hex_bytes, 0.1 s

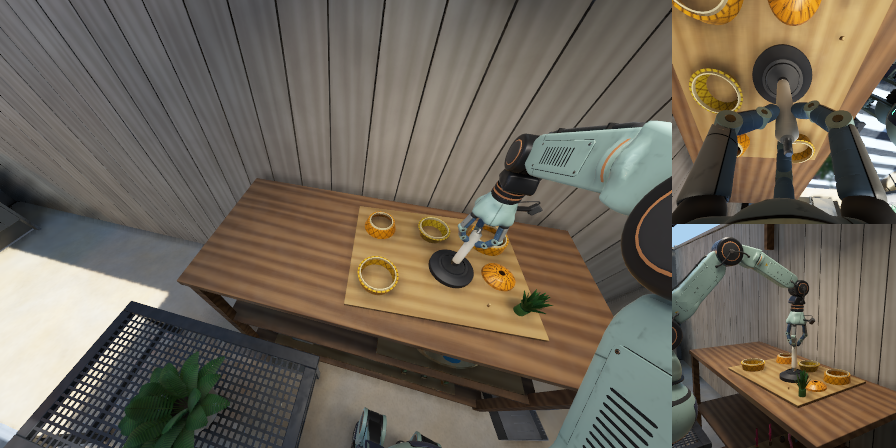R 379 493 373, -2 100 -3, -54 -4 -84, 17, tips 0 -14 146, 15 9 146, -16 9 146. Base. Camera 672, 0 76 65, 100 0 0

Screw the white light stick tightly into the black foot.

8007FF811800800800FBB800800800800800800800800800800800800
